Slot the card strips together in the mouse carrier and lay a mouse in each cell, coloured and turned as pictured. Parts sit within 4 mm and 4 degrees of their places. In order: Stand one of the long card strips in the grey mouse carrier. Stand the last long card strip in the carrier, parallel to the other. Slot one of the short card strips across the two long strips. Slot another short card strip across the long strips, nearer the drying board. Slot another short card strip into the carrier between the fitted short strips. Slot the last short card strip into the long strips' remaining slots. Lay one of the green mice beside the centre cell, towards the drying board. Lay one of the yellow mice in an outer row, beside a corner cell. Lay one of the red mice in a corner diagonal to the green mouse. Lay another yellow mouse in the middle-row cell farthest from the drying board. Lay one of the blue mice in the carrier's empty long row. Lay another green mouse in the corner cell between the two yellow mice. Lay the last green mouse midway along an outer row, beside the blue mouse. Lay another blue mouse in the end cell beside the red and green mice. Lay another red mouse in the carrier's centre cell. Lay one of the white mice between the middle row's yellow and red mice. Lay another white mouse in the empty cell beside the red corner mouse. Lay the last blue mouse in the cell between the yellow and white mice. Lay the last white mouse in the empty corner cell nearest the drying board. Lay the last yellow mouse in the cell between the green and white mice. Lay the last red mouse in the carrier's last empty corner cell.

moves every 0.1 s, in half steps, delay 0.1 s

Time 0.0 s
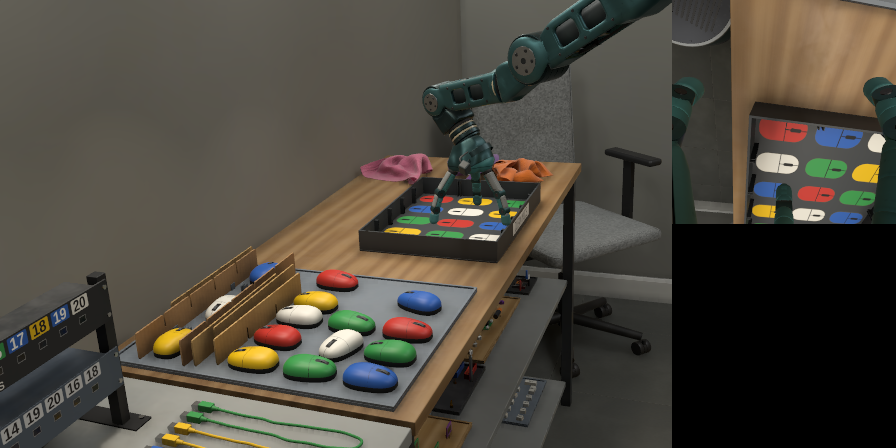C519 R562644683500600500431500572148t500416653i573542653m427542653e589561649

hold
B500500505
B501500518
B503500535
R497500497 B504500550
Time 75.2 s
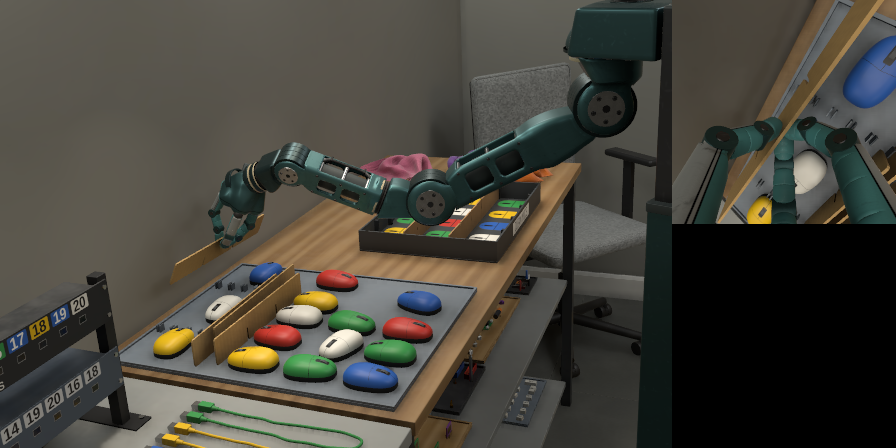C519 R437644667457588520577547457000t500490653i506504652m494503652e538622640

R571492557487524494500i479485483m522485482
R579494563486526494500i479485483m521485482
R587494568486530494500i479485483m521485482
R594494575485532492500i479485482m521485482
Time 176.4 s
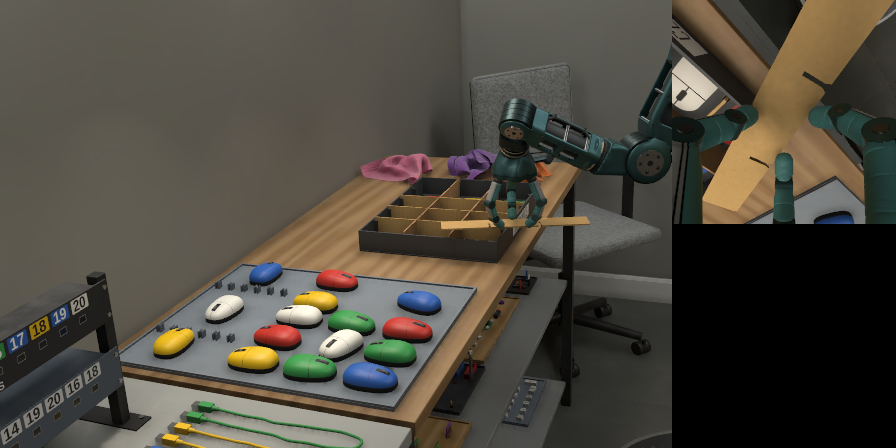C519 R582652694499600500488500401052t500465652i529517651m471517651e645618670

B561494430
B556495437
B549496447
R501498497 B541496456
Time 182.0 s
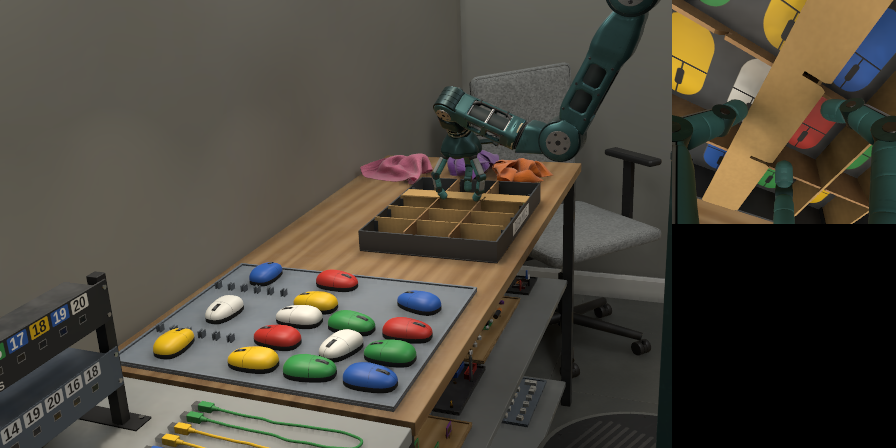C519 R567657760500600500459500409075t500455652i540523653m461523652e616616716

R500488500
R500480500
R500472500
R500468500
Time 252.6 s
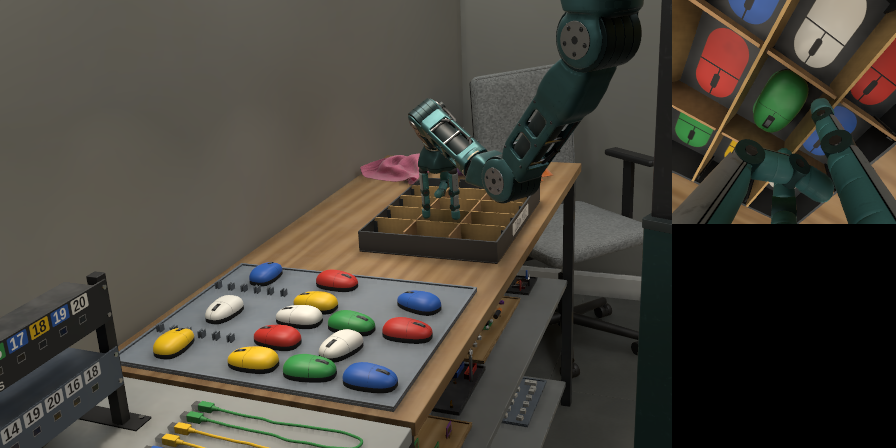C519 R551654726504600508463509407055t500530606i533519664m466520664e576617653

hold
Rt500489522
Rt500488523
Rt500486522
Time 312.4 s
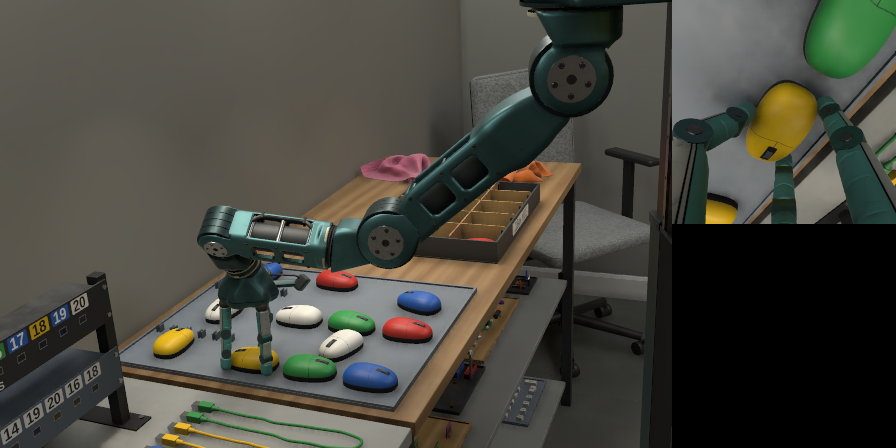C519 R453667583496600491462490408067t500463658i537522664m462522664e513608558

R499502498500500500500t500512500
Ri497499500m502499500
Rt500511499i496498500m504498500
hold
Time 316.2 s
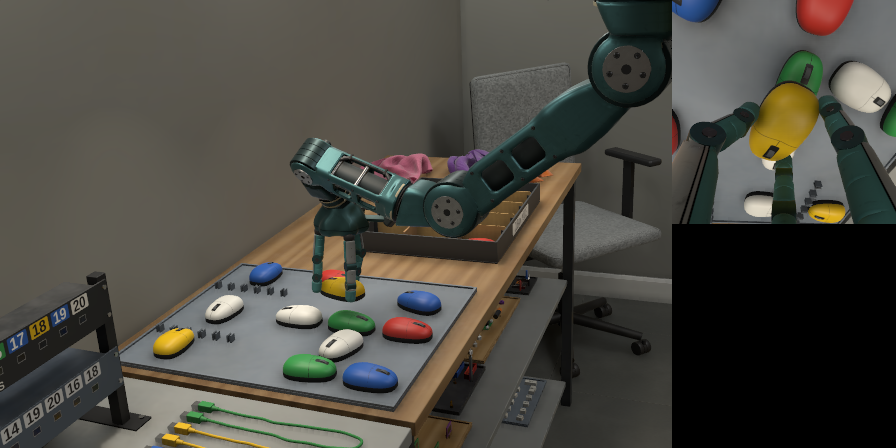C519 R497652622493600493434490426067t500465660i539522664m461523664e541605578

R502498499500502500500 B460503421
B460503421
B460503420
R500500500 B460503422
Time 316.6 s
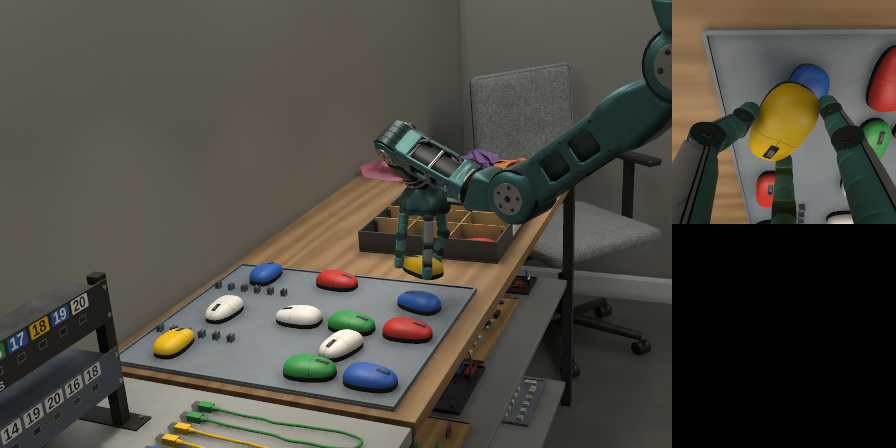C519 R536651641492600495417490445067t500465660i539522664m461523664e568605587

B462503424
B464503427
R497500499 B466503433
B468502439
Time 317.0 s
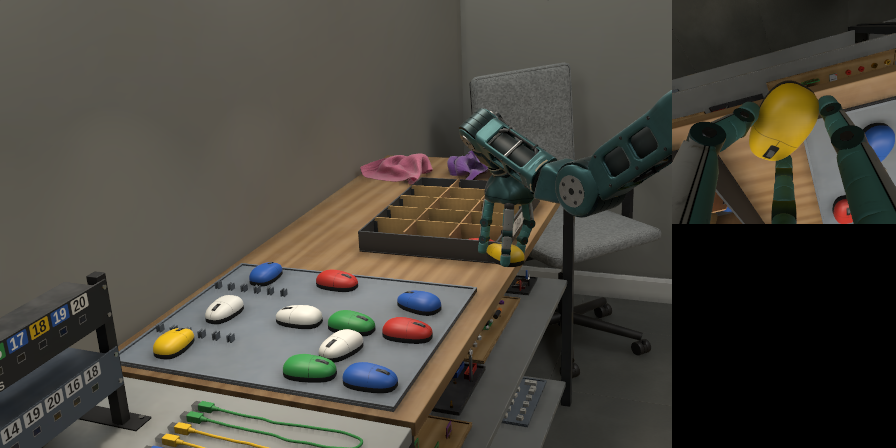C519 R577651649491600497407490466067t500465660i539522664m461523664e596605590

B472502445
B476502451
R498500501 B479501459
B483501469
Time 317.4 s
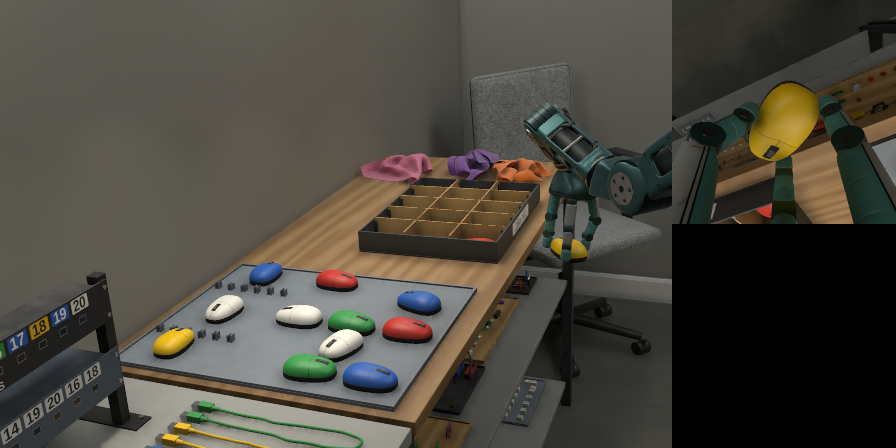C519 R606651648490600498402490481067t500465660i539522664m461523664e616605587

R496500499 B488501477
B494501485
B499501493
R497502503500498500500 B505501494
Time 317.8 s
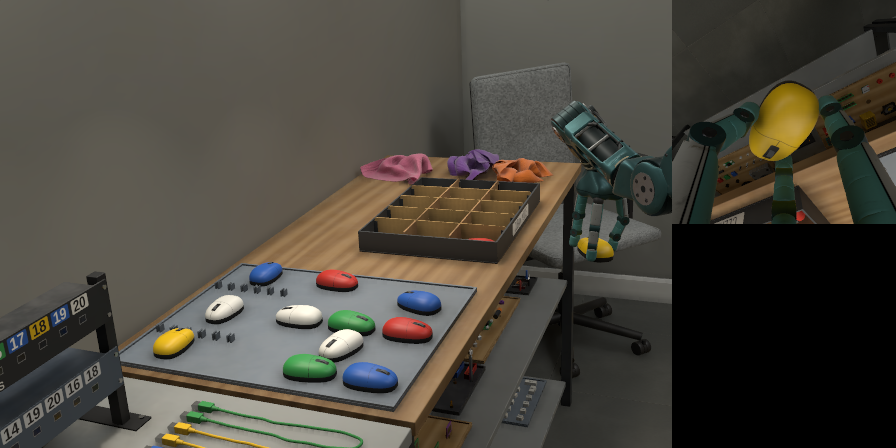C519 R616651646490600499401490487067t500465660i539522664m461523664e625605584

B514501489
B524500480
B532500471
R502504506 B540499466
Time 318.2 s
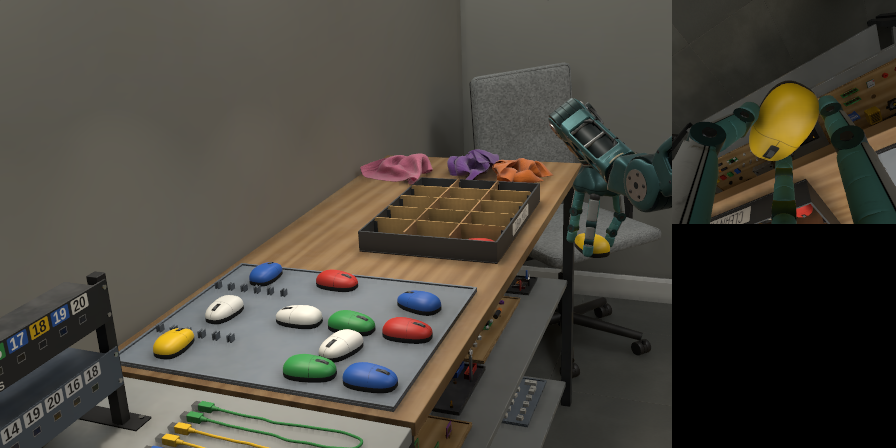C519 R617651656490600500401490490067t500466660i539522664m461523664e624605593

B548499462
B555498457
B559497453
B563496450
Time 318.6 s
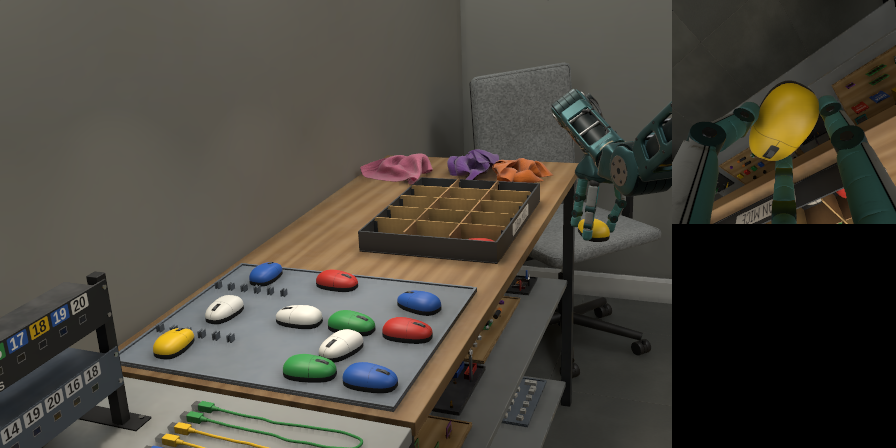C519 R624651677490600500400490499067t500466660i539522664m461523664e624605610

B567496450
R503500501500502500500 B569496451
B570496450
B569496451
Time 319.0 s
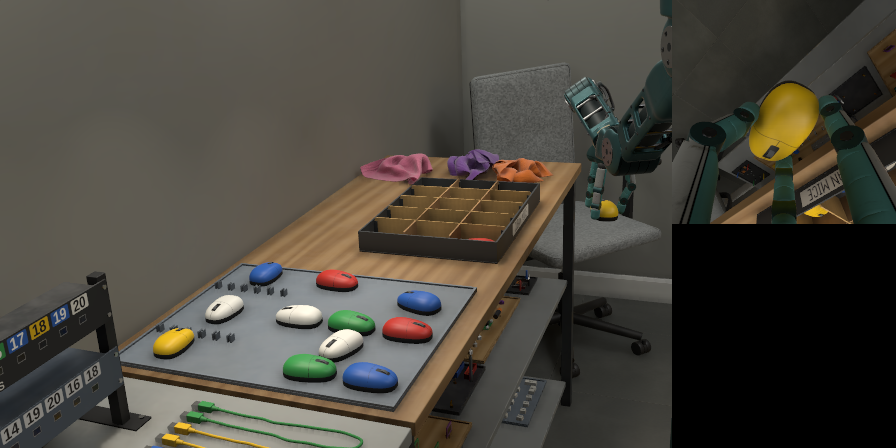C519 R639651707490600502402490515067t500466660i539522664m461523664e629605640

B566496454
B563496457
B559497461
B554497466
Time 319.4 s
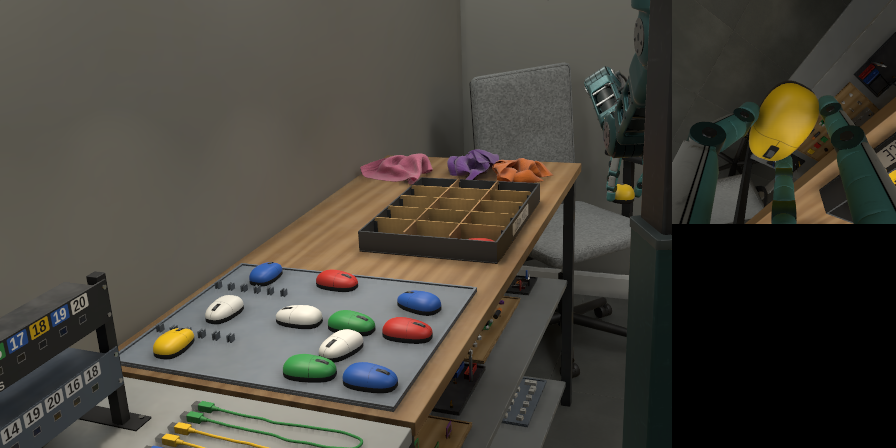C519 R657652734491600503405490529067t500466660i539522664m461523664e638605670

B547497469
B539498474
R499498496 B530498482
R496496495 B522499488
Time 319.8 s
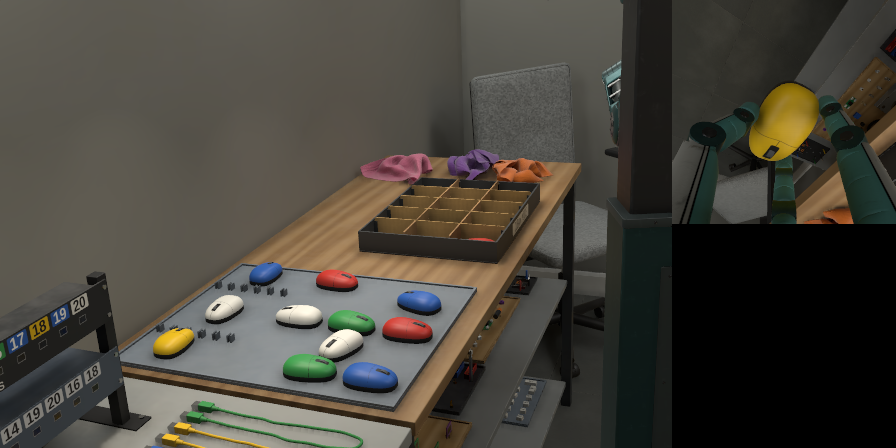C519 R672652752491600504408490539067t500466660i539522664m461523664e648605693

B513499493
B505499499
B501499505
B501499515
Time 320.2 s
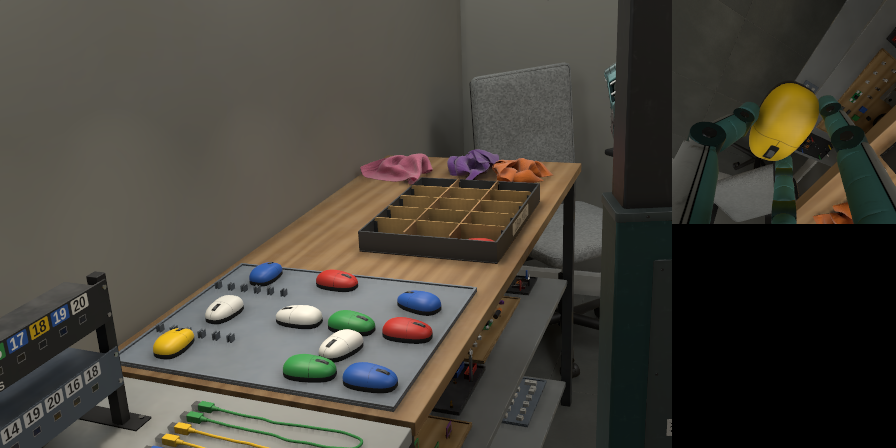C519 R672652755491600504408490539067t500465660i539522664m461523664e648605696

B502499525
R499500503500498500500 B503499536
R497502503 B505499547
R496500501 B506499556
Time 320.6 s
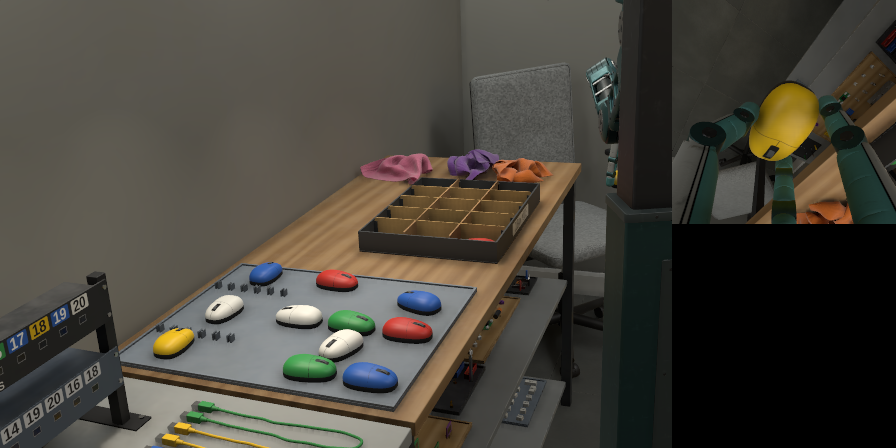C519 R660651759491599503405490530067t500465660i539522664m461523664e643605698

B506499564
B506499570
B507499575
R498500501 B508499579
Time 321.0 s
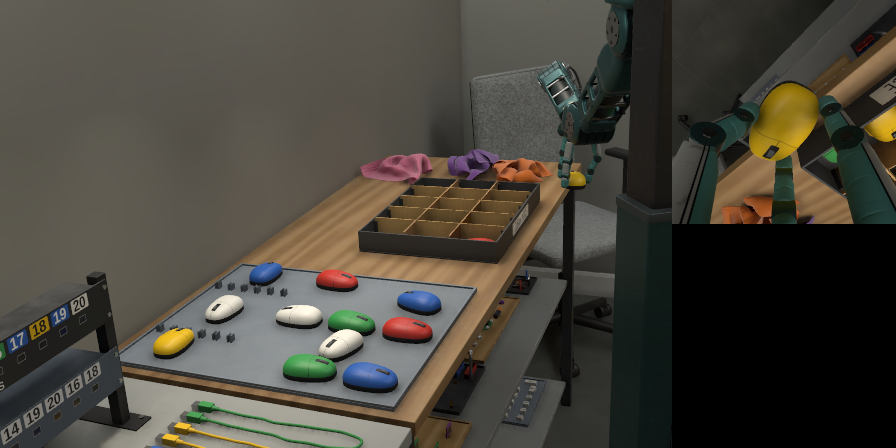C519 R631651764490600502401490511067t500465660i539522664m461523664e627605700

R498500501 B509499582
B509499583
B508499583
B508499581
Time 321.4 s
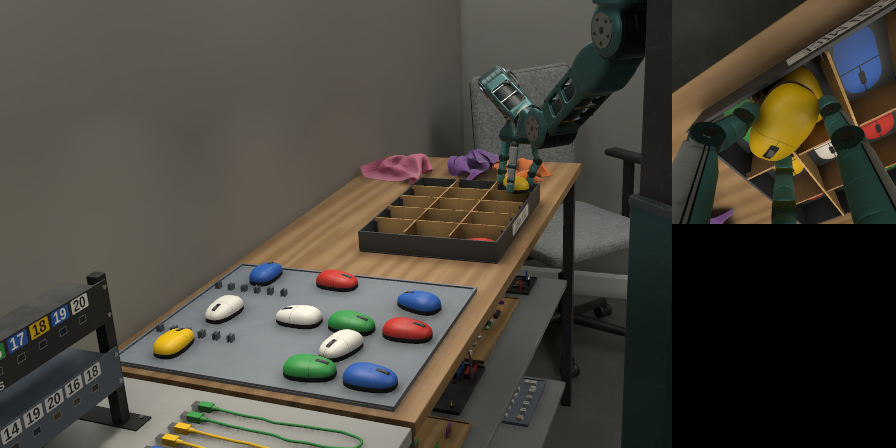C519 R595652762490600499401490488067t500465660i539522664m461523664e606605699

B508499576
B507499572
B506499566
B506499557
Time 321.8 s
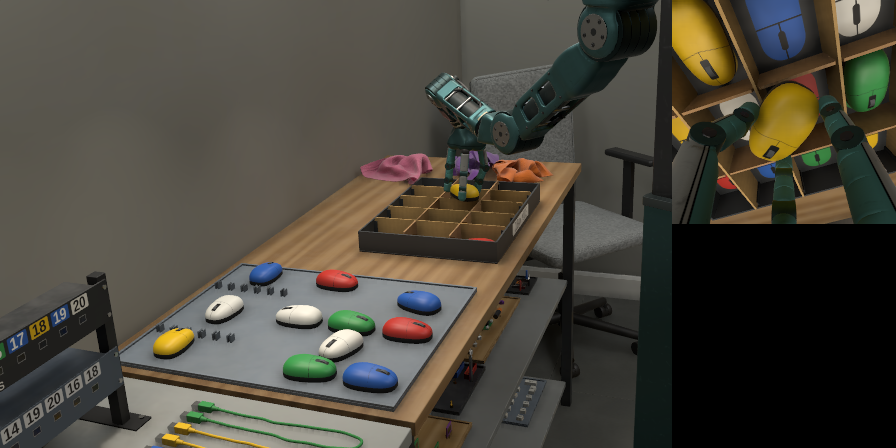C519 R564652753491600497406490467067t500466660i539522664m461523664e588605694

B506499547
R503500501 B505499539
B504499529
B503499517
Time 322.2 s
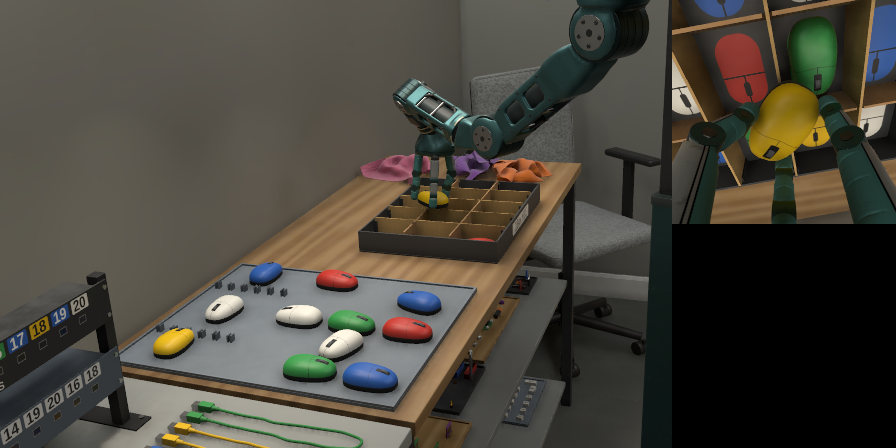C519 R546652744491600496411490455067t500466660i539522664m461523664e576605688

R503498501
hold
R503498501
hold
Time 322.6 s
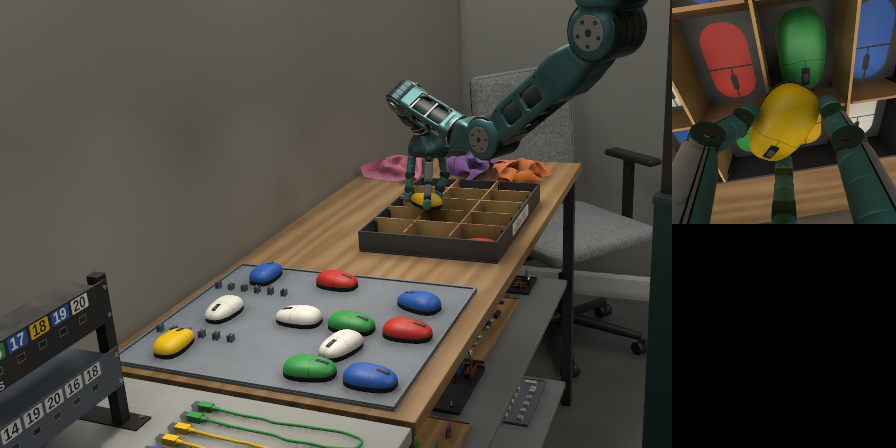C519 R543652743491600496412490453067t500465660i539522664m461523664e574605687

hold
hold
R503498503 B500500500
R514488518502492499500
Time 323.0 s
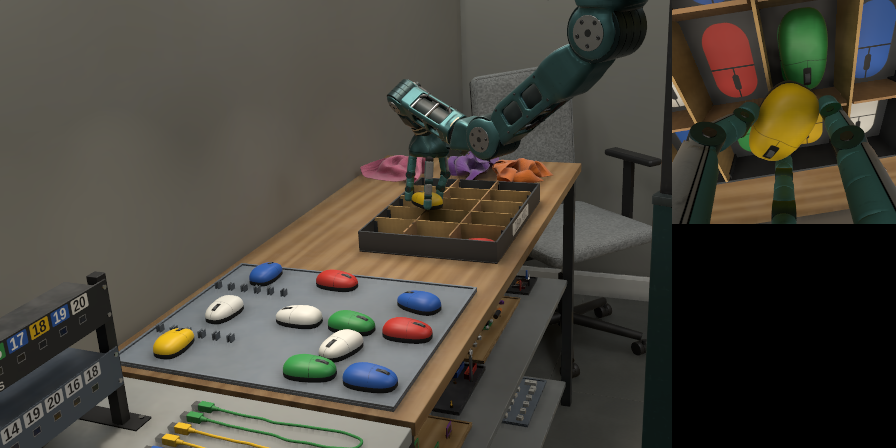C519 R543651743491600496412490453067t500466660i539522664m461523664e574605687

R529478539503484497500
R542468558503478497500
R552462569505472496500
R559458578506468494500
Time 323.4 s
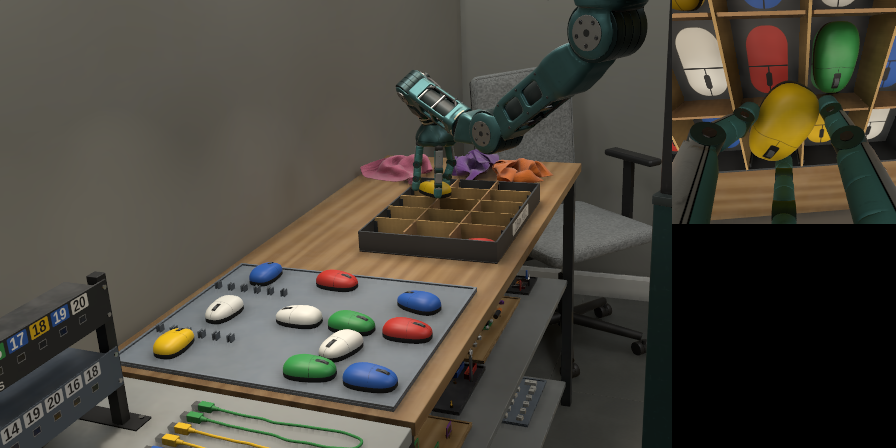C519 R551646753493600497419493442067t500466660i539522664m461523664e576603691

R564452582506466494500
R567450583508464493500
R567452583510464493500
R561456579508466493500
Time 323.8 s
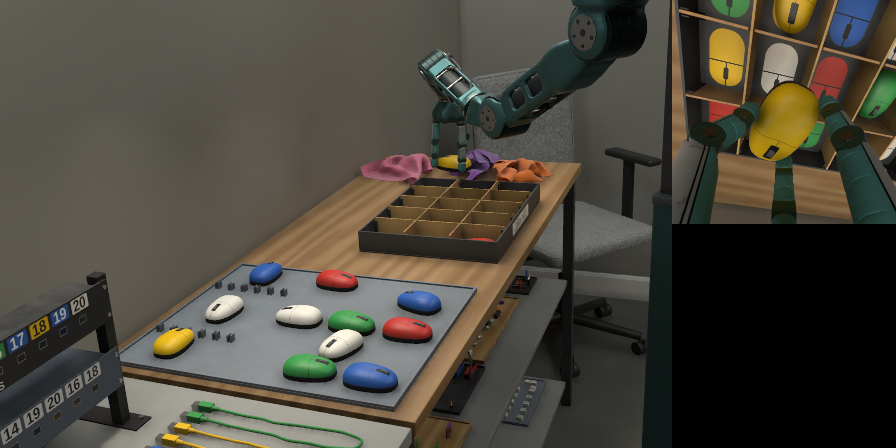C519 R565636771499600501437500422067t500466660i539522664m461523664e582598699

R556458570508470493500
R546464559509474495500
R536472545507480496500
R520486523505490496500
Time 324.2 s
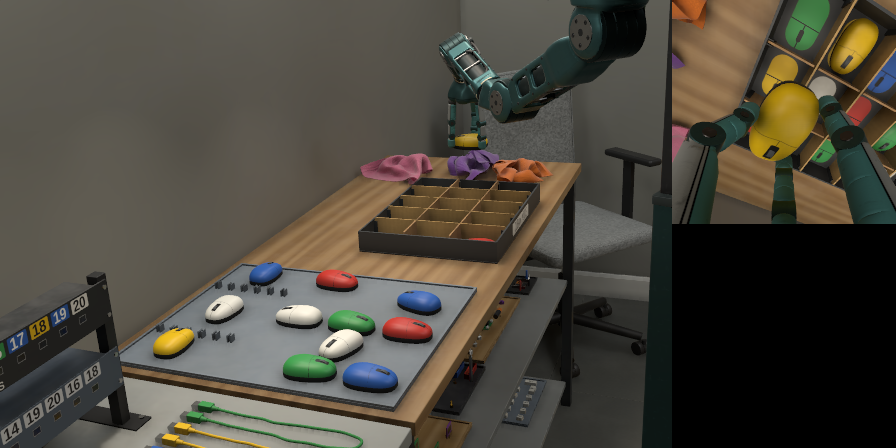C519 R577628786503600506456507411067t500466660i539522664m461523664e588592706

R506494506
hold
hold
hold
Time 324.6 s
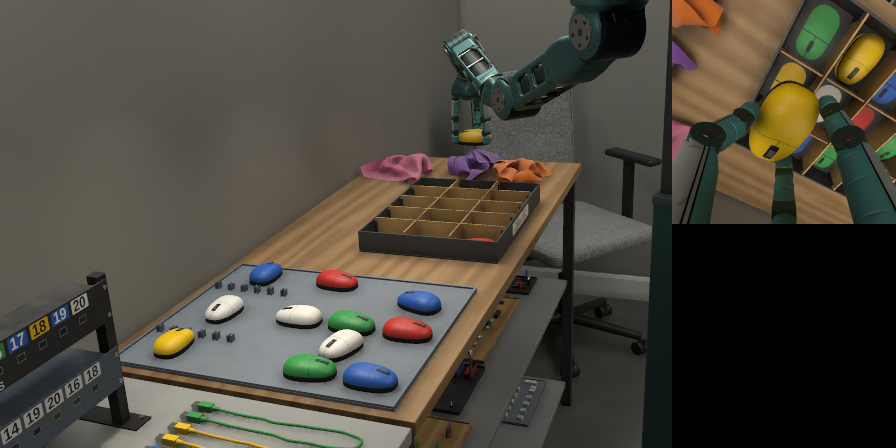C519 R578627787504600508458509410067t500466660i539522664m461523664e590591708

R500508500e500510500
R500524500e500524500
R498538501e502538499
R498548501e502546499
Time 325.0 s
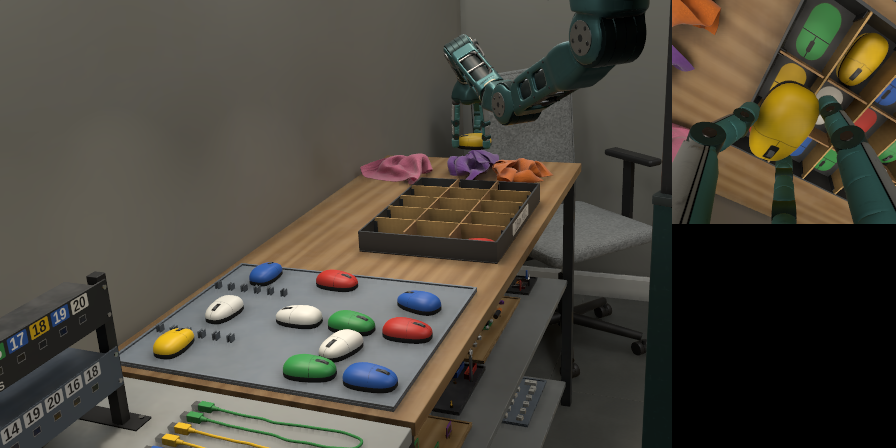C519 R578632787504600508458509410067t500466660i539522664m461523664e590595708

R499556498e501550497
R499548498e501546497
R500540500e502542499
R500538500e501542502
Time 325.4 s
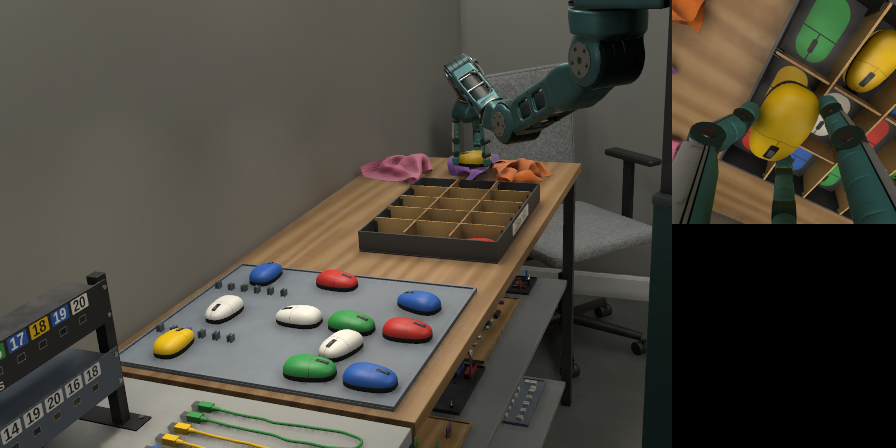C519 R578641787504600508458509410067t500466660i539522664m461523664e590603707

R500542500e502544499
R500538500e501542502
R500526500e501534502
hold
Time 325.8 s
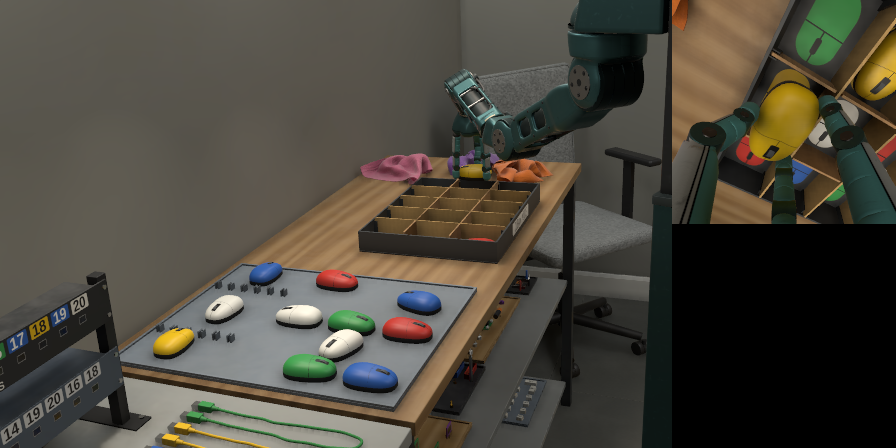C519 R578651787504600508458509410067t500466660i539522664m461523664e590614708

hold
hold
hold
hold
R500510500501498502500
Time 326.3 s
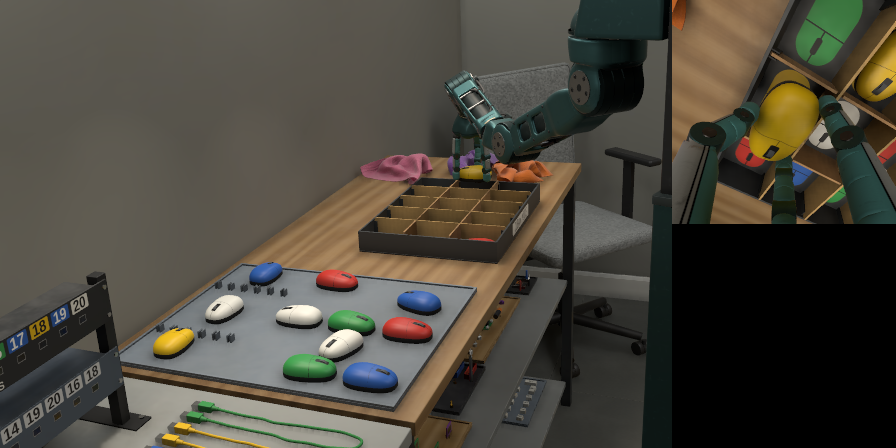C519 R578651787504600508458509410067t500466660i539522664m461523664e590615708

R500522500t500506499i497499500m503498500
R500532500
R499540498
R499544498
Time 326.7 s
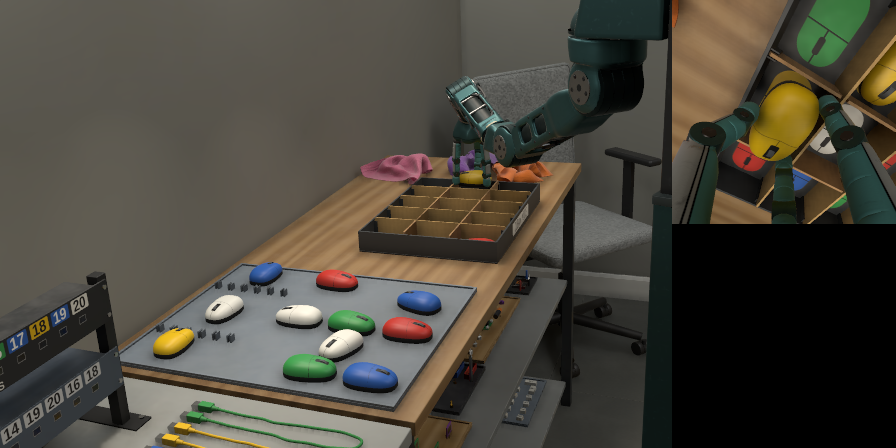C519 R578656788503600508459509409066t500467660i539522664m460523664e591617706

R500542500
R500532500
R500526500
R500520500
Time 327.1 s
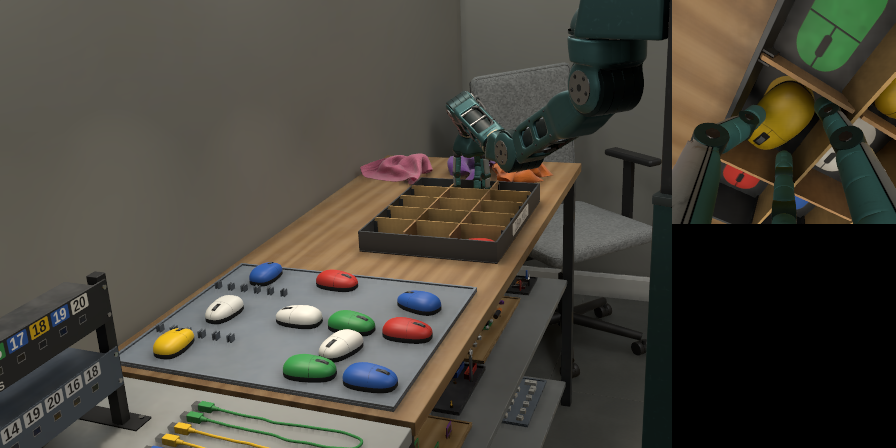C519 R578663788503600509459509409059t500472659i536521664m463521664e591619705

R499520496
hold
R497514497t500502500
hold
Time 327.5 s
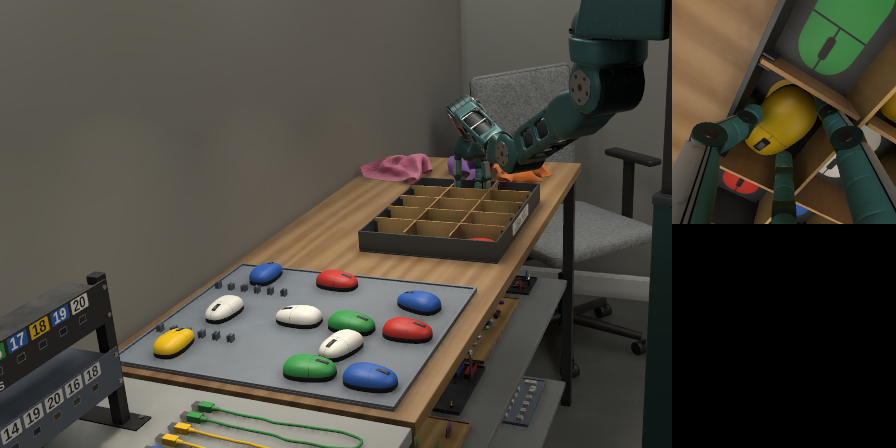C519 R578664788503599510458510410060t500470659i537521664m463521664e591619705

hold
Rt500499500
hold
Rt500499500
Rt500499500
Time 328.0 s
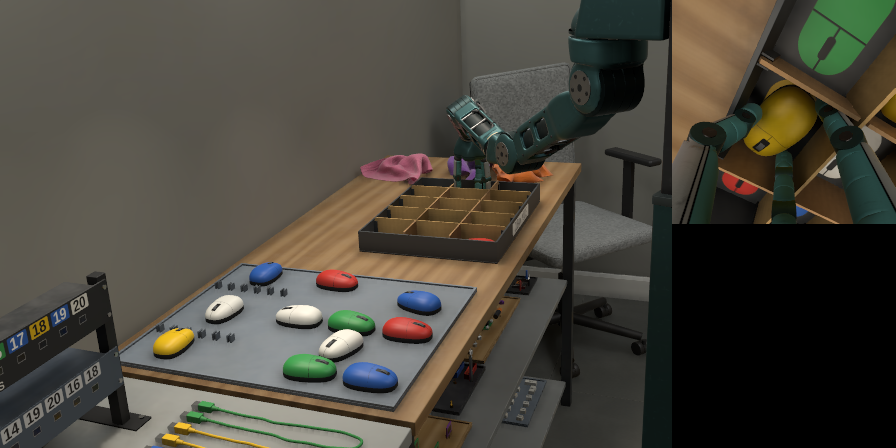C519 R578665788503599510458510410062t500467660i537521664m463521664e591619705

Rt500499500
Rt500499500
Rt500499500
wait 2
R497506497t500499500
hold
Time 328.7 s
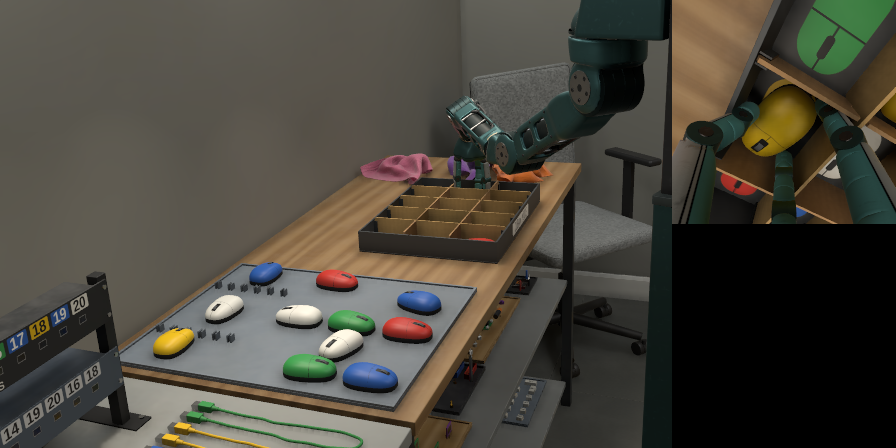C519 R578665787503600509458510410064t500465660i537521664m463521664e591619705

R497504497t500499500
R497500497
R497496499t500499500
R499492498t500499500
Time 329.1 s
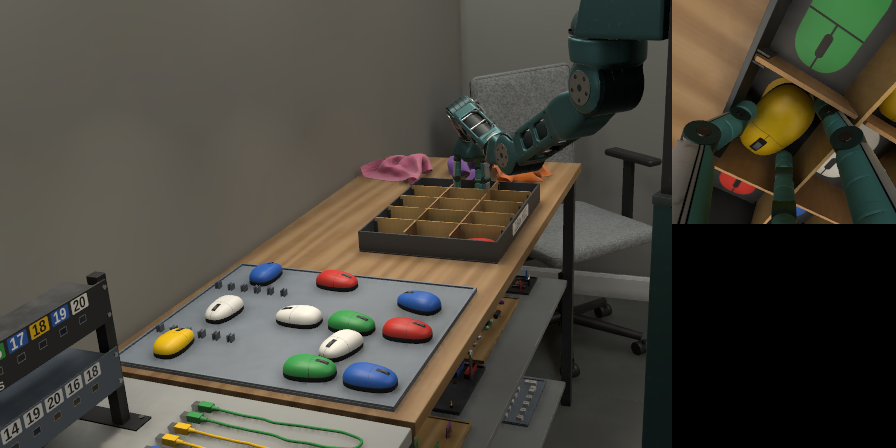C519 R578665787503600509459509409065t500462660i536521664m463521664e591620705

R500484500
R500476500
R500468500t500499500
R500464500
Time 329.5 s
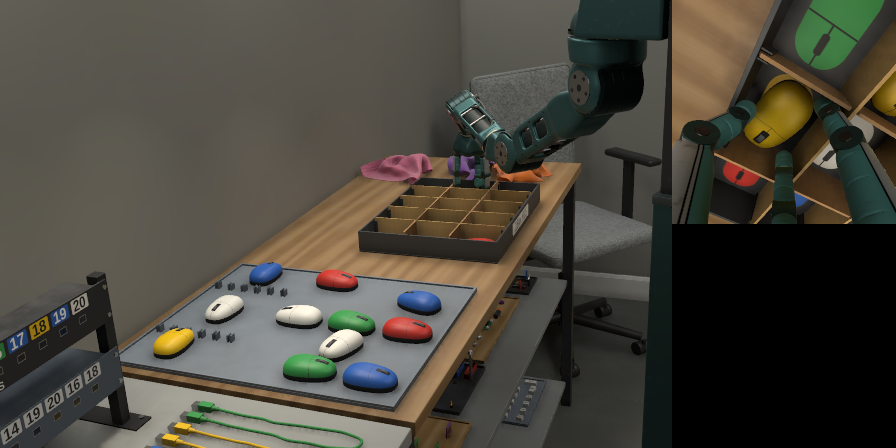C519 R578661787503600508459509409065t500462660i536521664m463521664e591619705

R500462500
R500468500
R500482500
R500494500
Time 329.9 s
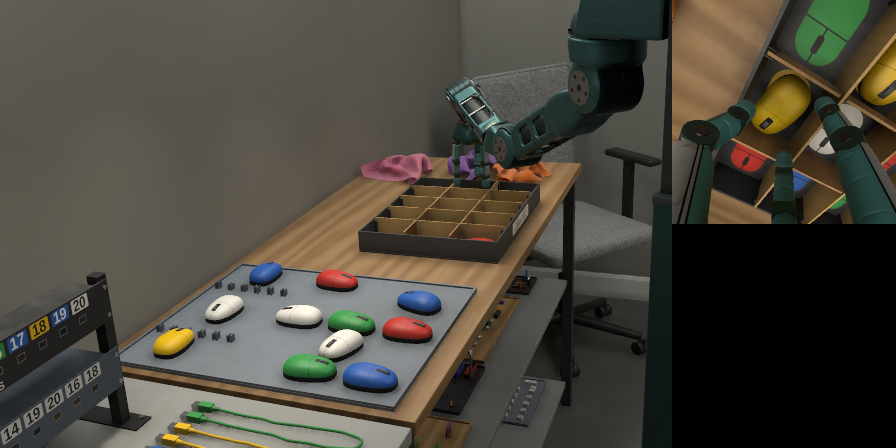C519 R578654787503600509459509409066t500461660i536521664m463521664e590617706

hold
hold
Rt500503500
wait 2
Rt500503500
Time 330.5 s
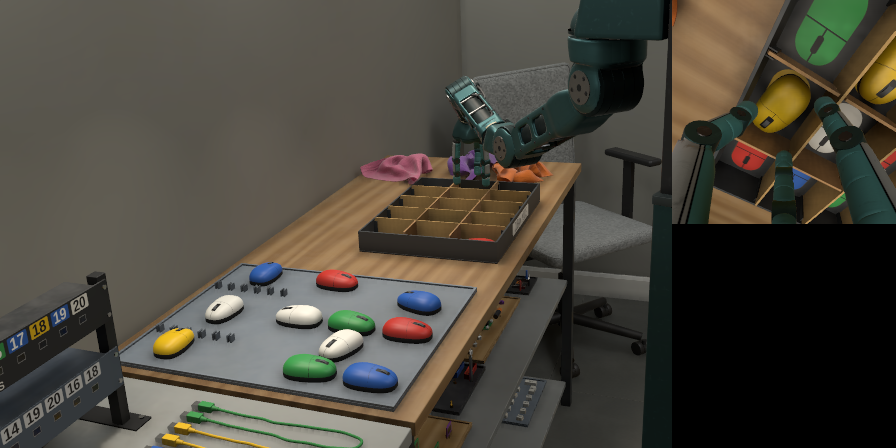C519 R578654787503600508459509409064t500464660i536521664m463521664e590616707

Rt500503500
hold
Rt500503499
Rt500503499
Rt500503499
Rt500503499
Rt500503499
Rt500503499
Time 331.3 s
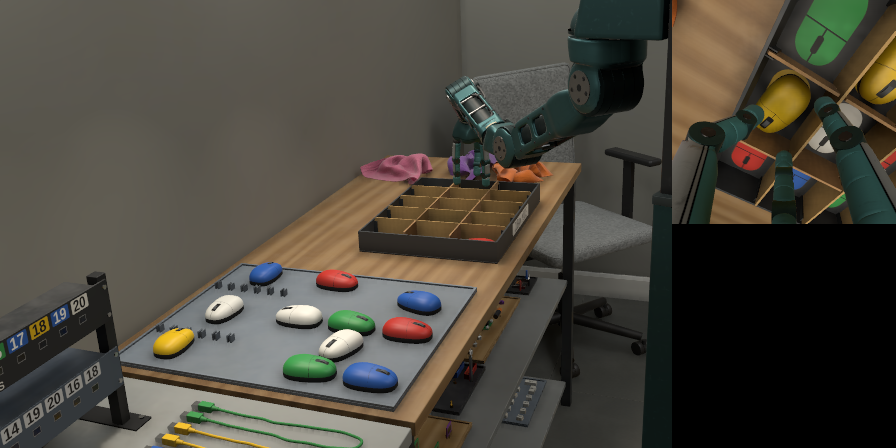C519 R578654787503600508459509409060t500470658i536521664m463521664e590616707

Rt500527489
hold
Rt500525487
Rt500522483
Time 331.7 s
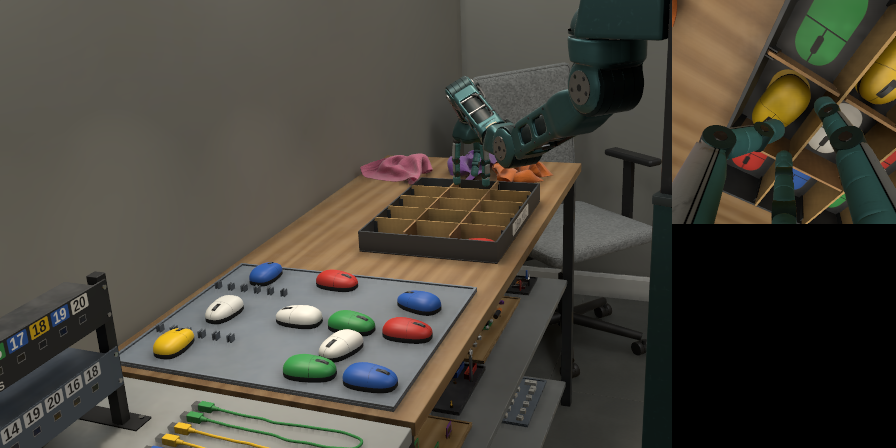C519 R578654787503600508459509409043t500495649i536521664m463521664e590616707

Rt500521482
Rt500519480
Rt500515478
Rt500510488
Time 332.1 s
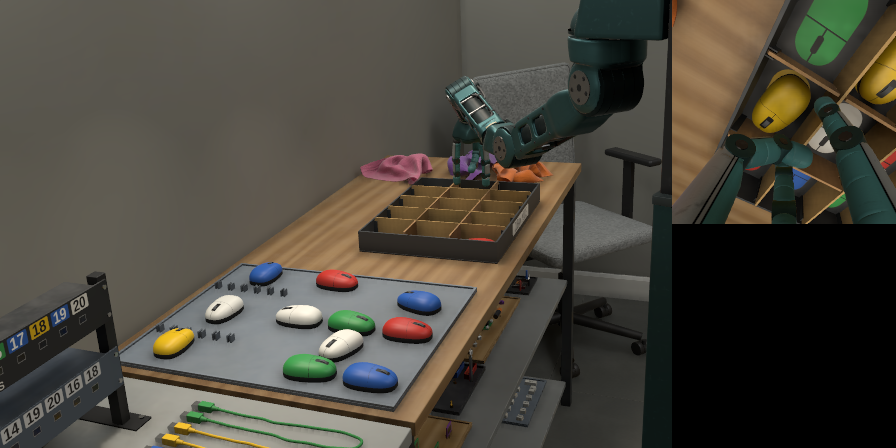C519 R578654787503600508459509409054t500522623i536521664m463521664e590616707

Rt500506492
R501500504t500502494
R511500526503500497500t500501496
R522500548509500495500t500501496
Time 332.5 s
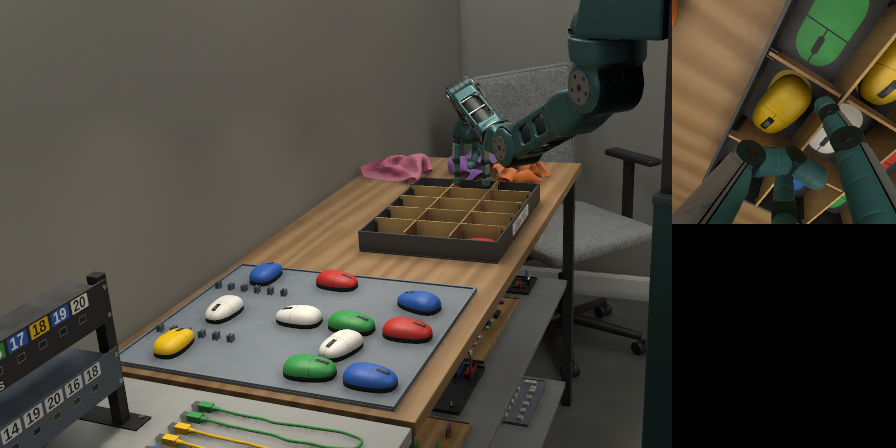C519 R578654788503600509459509409058t500528614i536521664m463521664e590616707

R525500559511500494500t500501496
R525502557511498494500
R515502535t500500496
R506506511504500499500t500500496
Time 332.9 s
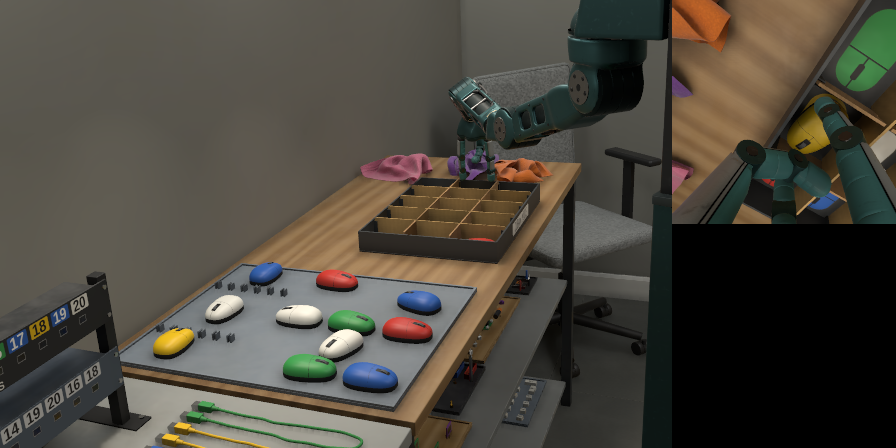C519 R584654800507599515460517410059t500529609i536521664m463521664e592607712

R500514500t500500496
R497522499
R498528501
R500528500
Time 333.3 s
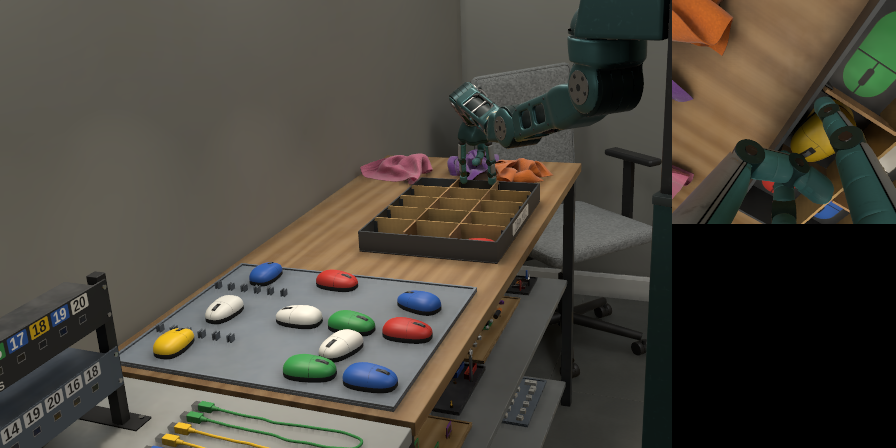C519 R584658800507598516460518410059t500529605i536521664m463521664e592607712

R500522500t500500501
R500518500t500501502
R500512500
R500506500
